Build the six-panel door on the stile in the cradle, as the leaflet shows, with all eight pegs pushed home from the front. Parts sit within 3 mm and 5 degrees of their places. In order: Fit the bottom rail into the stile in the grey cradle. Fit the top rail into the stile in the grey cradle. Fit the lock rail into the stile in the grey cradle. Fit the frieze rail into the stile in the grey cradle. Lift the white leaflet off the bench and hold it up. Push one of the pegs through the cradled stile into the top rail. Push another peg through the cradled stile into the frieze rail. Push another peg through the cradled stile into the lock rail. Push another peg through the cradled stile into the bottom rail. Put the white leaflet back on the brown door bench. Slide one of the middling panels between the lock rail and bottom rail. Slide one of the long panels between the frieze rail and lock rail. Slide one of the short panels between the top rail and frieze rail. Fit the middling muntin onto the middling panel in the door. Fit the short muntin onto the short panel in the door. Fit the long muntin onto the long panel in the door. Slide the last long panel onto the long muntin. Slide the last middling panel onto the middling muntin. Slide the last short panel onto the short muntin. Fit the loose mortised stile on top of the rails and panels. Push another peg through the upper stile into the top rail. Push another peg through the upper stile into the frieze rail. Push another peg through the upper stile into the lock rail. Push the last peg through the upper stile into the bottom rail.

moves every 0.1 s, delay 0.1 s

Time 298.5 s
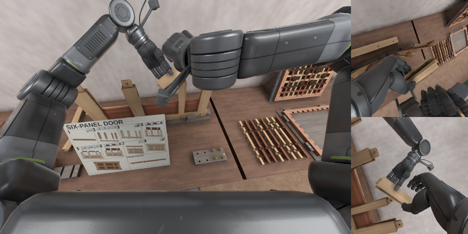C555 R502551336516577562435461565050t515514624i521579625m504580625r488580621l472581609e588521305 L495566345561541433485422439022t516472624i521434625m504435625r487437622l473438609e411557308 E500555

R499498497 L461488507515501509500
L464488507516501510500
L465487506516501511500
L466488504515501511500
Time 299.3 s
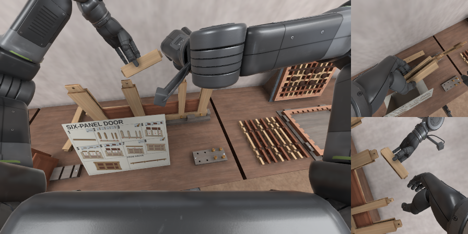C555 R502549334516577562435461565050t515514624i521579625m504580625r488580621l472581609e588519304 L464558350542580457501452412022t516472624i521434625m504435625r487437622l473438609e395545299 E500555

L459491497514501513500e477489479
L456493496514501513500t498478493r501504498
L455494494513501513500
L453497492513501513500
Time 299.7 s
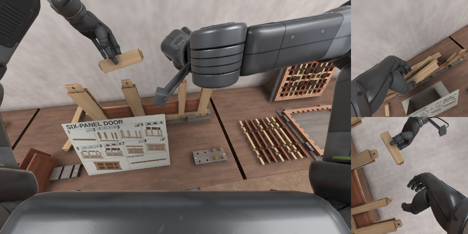C555 R502549334516577562435461565050t515514624i521579625m504580625r488580621l472581609e588519304 L446555350526593474507472404023t516472624i521434625m504436625r488437622l473438609e386542290 E500555

L451500491513502513500
L452507490512502513500
L456515490512502513500
L471527492509501510500t498478493r500503499l500501500
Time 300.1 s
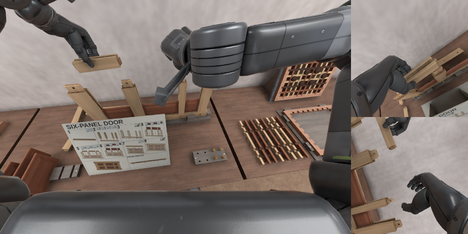C555 R502549334516577562435461565050t515514624i521579625m504580625r488580621l472581609e588519304 L425555348507599492508491401022t516473624i521434625m504436625r488437621l473438609e376543278 E500555

L487535496505501506500
L498526499
L501511500500500501500
hold
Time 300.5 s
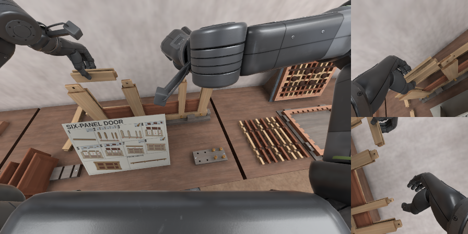C555 R502549334516577562435461565050t515514624i521579625m504580625r488580621l472581609e588519304 L417567346497600500507500400022t516473624i521434625m504436625r488437621l473438609e370548268 E500555

hold
L501500499
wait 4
L501500500
hold
hold
hold
L501504500500500498500
L500509501499500497500
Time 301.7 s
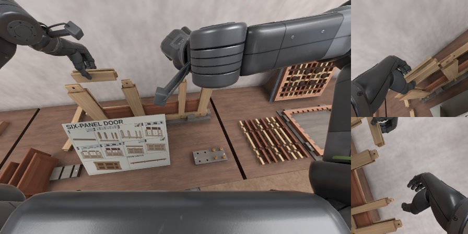C555 R502549334516577562435461565050t515514624i521579625m504580625r488580621l472581609e588519304 L417567346497600500508500400022t516473624i521434625m504436625r488437621l473438609e370548268 E500555

L500514500499500497500
L501517500
L501518499e496501492
L501517499
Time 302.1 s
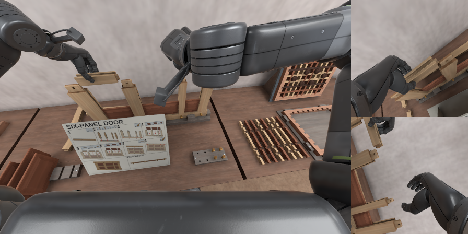C555 R502549334516577562435461565050t515514624i521579625m504580625r488580621l472581609e588519304 L417571346501600499507499400022t516473624i521434625m504436625r488437621l473438609e369550266 E500555

L501510499
hold
hold
hold
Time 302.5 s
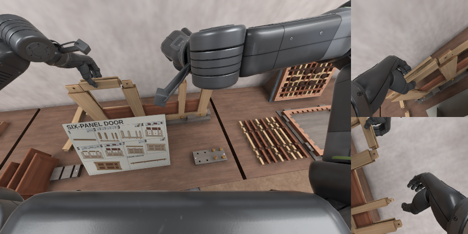C555 R502550334516577562435461565050t515514624i521579625m504580625r488580621l472581609e588519305 L417577346501600499507499400022t516473624i521434625m504436625r488437621l473438609e369550265 E500555

Lt497478493i499511497r501503499l501501499
hold
hold
L500502500501501497500
L499503499501501495500l501500500
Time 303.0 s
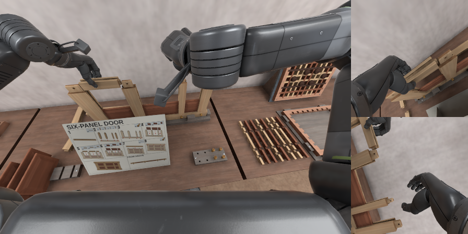C555 R502550334516577562435461565050t515514624i521579625m504580625r488580621l472581609e588519305 L417577346501600499507499400022t515473624i520435625m504436625r488437621l473438609e369550265 E500555

L499505499501501496500
L500505499
L500505499
L499503499r500503499l499500500
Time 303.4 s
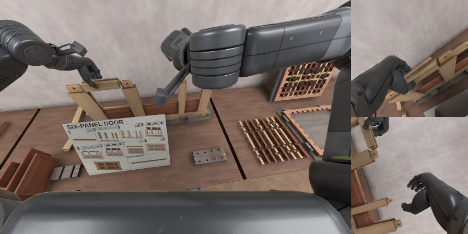C555 R502550334516577562435461565050t515514624i521579625m504580625r488580621l472581609e588519305 L417579346505600500506500400023t515473624i520435625m504435625r488436621l474437609e368551262 E500555

L500502499499500501500
L501503500499500503500
L502504500500500503500
L502504500500500503500
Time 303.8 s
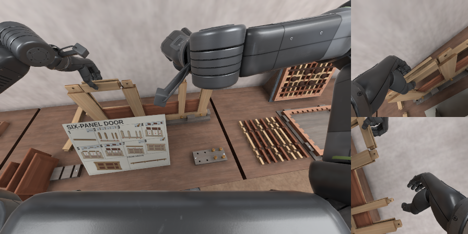C555 R502550334516577562435461565050t515514624i521579625m504580625r488580621l472581609e588519305 L416580346503600499506499400023t515473624i520435625m504435625r488436621l473437609e368551263 E500555

L502507499
L502510499
L501508499
hold
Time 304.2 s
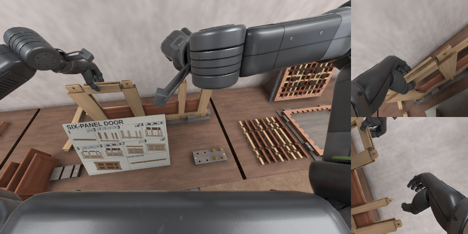C555 R502550334516577562435461565050t515514624i521579625m504580625r488580621l472581609e588519305 L417583346501600499506499400023t515472624i520434625m504435625r488436621l473437609e368552263 E500555

Lt499478493
hold
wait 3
L501518500500500499500
L501536500
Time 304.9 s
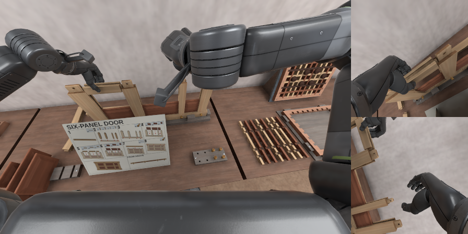C555 R502550334516577562435461565050t515514624i521579625m504580625r488580621l472581609e588519305 L417583346501600499506499400023t515472624i520434625m504435625r488436621l473437609e368552263 E500555

L501547499500500499500
L501544499
L501545499
L501542500
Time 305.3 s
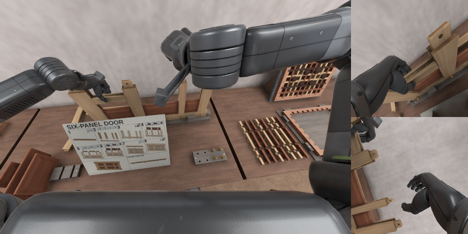C555 R502550334516577562435461565050t515514624i521579625m504580625r488580621l472581609e588519305 L417601346503600499506499400023t515472624i520434625m504435625r488436621l473437609e368556261 E500555

L501532500
L501519499
L501511499
L500507499
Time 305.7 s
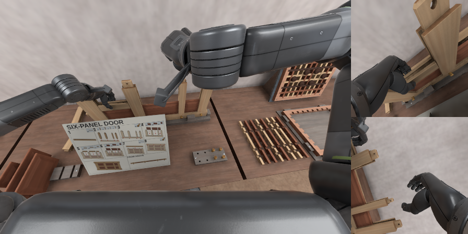C555 R502550334516577562435461565050t515514624i521579625m504580625r488580621l472581609e588519305 L417612346503600499506499400023t515472624i520434625m504435625r488436621l473437609e368560260 E500555

L501504500
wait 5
Lt500478493r500502499
hold
hold
Lt500489498i500506499m500504499r500501500
Lt499500500i500501500m500501500r500500501
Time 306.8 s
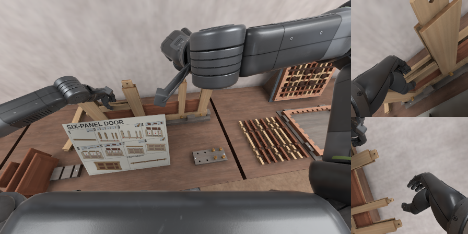C555 R502550334516577562435461565050t515514624i521579625m504580625r488580621l472581609e588519305 L417614347502600499506499400023t515472624i520434625m504435625r488436621l473437609e368560260 E500555

Lt500501500i500499500m500499500r500499500l500499500
Lt500501500i500498500m500498500r500498500l500498500
Lt500501500i500498500m500497500r500497500l500497500
L500501499t500502500i500497500m500497500r500497500l500496500
Lt500507500i500493500m500493500r500492500l500488500
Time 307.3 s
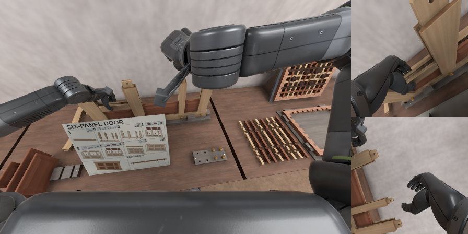C555 R502550334516577562435461565050t515514624i521579625m504580625r488580621l472581609e588519305 L417614346503600499506499400027t515475625i520432626m503434625r488435621l473436609e368560260 E500555

Lt500506500i500494500
Lt500504500i501497500r500494500
Lt500501500m501498500
hold
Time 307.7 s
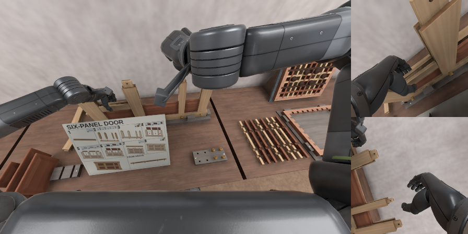C555 R502550334516577562435461565050t515514624i521579625m504580625r488580621l472581609e588519305 L417614346503600499506499400040t515481625i520426626m503426625r488426621l473424609e368560260 E500555

hold
hold
Ll499500500
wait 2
L501487500
L501473500500499500500t500502500i500498500m500498500r500498500l500498500
L500459501499499500500t500507500i500492500m500492500r500492500l500493500
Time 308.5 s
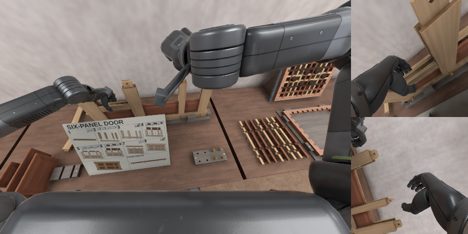C555 R502550334516577562435461565050t515514624i521579625m504580625r488580621l472581609e588519305 L417613346503600499506499400041t515481625i521426626m504425626r488425621l472423609e368560260 E500555

L499452501497499499500l500493500e500486505
L495448504495497498500l500495500e502484510
L489446507492495497500
L481450508490493497500
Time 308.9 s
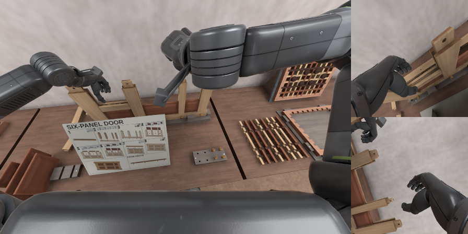C555 R502549334516577562435461565050t515514624i521579625m504580625r488580621l472581609e588519305 L416594347504600496509496400054t515488625i521419626m504418626r488417621l472416609e368554262 E500555

L475453508489491497500
L467461504489488497500
L462471500489486499500
L459486494490484501500
